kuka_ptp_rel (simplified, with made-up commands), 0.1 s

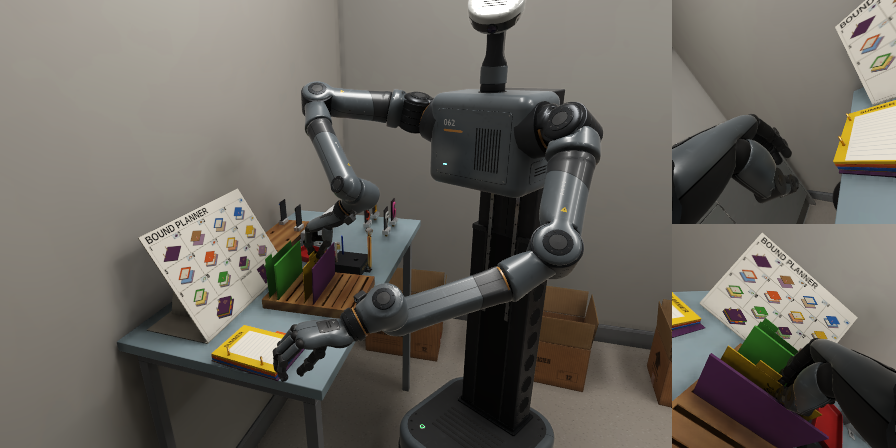R joints 87 69 -109 123 -132 89 -41, 442 -264 126, 8 -12 -99, 54 -83 14, 0, tips 16 43 122, 24 55 124, 6 55 124, -13 40 62. L joints 38 26 -54 63 -10 -12 69, 734 39 78, 42 -28 -86, -81 32 -50, 26, tips 17 -26 124, 25 -68 125, 6 -68 125, -14 -68 121. Torso joints 756. Base. Camera 1095 661 639, -58 -74 -35, -77 63 -5

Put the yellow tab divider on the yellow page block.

R: PTP_REL {A1 0.46, A2 0.46, A3 0.18, A4 0.50, A5 0.38, A6 0.29, A7 -0.26}
R: SET_ring({ring_x 0.0, ring_y 0.0, ring_z -1.6})
L: PTP_REL {A1 -0.08, A2 0.10, A3 0.03, A4 0.20, A5 -0.03, A6 -0.05, A7 0.02}
L: GRIP(25.4)
